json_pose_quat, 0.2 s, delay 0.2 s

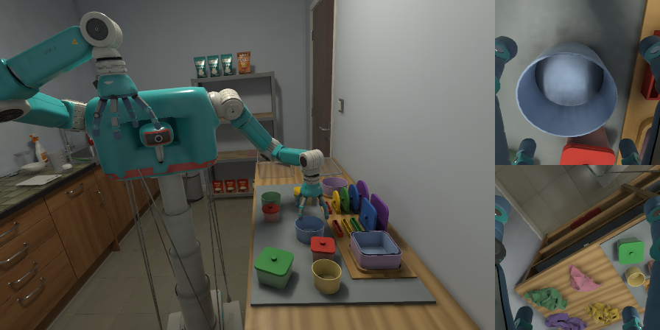R 355 0 1386, 0 0 -100, 0 100 0, 126, tips 0 -73 123, 72 0 123, 0 72 123, -72 0 123. L 184 548 960, 0 0 -100, -55 84 0, 122, tips 0 68 123, 67 0 123, 0 -67 124, -67 0 124. Base. Camera 1001 215 1485, -93 11 -34, 15 99 -9
{"right": {"position": [0.355, 0.000, 1.386], "rotation": [0.001, 0.000, -1.000, 0.000], "gripper": 0.126, "thumb": [0.000, -0.073, 0.123], "index": [0.072, 0.000, 0.123], "middle": [0.000, 0.072, 0.123], "ring": [-0.072, 0.000, 0.123]}, "left": {"position": [0.184, 0.548, 0.960], "rotation": [0.001, 0.284, -0.959, -0.001], "gripper": 0.122, "thumb": [0.000, 0.068, 0.123], "index": [0.067, 0.000, 0.123], "middle": [0.000, -0.067, 0.124], "ring": [-0.067, 0.000, 0.124]}, "base": [0.000, 0.000, 0.000]}

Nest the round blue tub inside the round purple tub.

{"left": {"position": [0.204, 0.530, 0.951], "rotation": [0.001, 0.289, -0.957, -0.001], "thumb": [0.000, 0.068, 0.124], "index": [0.068, 0.000, 0.123], "middle": [0.000, -0.067, 0.123], "ring": [-0.068, 0.000, 0.123]}}
